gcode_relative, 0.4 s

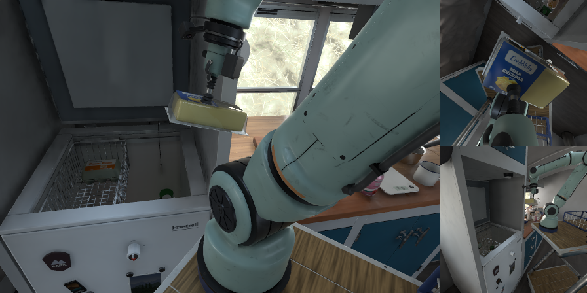R 405 -131 1250, 8 25 -96, 4 -97 -25, 0. Camera 172 217 1423, 42 -73 -53, -84 -53 7

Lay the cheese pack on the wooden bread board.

G91 G1 X-86.5 Y-93.7 Z-1.9 A-5.4 B5.6 C-11.0 S0.0
